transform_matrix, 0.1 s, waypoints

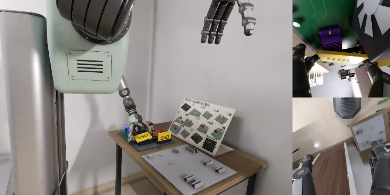R 385 -142 574, 0 0 -100, 0 100 0, 126, tips 0 -75 145, 23 74 147, 0 74 147, -23 74 147. L 296 463 49, 33 -52 -79, 94 24 24, 95, tips 0 58 146, 23 -83 143, 0 -54 147, -23 -82 143. Base. Camera 91 -561 482, 21 96 -18, 98 -20 5
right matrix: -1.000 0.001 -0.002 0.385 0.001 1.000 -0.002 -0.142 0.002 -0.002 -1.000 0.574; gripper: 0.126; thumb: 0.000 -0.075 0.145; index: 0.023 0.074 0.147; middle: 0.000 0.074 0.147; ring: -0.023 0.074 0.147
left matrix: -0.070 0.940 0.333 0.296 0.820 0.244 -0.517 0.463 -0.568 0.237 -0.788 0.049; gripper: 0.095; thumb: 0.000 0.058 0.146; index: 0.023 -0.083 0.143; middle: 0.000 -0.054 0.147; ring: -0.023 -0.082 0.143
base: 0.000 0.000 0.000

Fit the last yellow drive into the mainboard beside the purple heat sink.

right matrix: -1.000 0.001 -0.001 0.385 0.001 1.000 0.000 -0.142 0.001 0.000 -1.000 0.574
left matrix: -0.078 0.941 0.330 0.297 0.827 0.246 -0.505 0.462 -0.556 0.234 -0.797 0.057; gripper: 0.081; thumb: 0.000 0.046 0.146; index: 0.023 -0.078 0.145; middle: 0.000 -0.036 0.147; ring: -0.023 -0.077 0.145
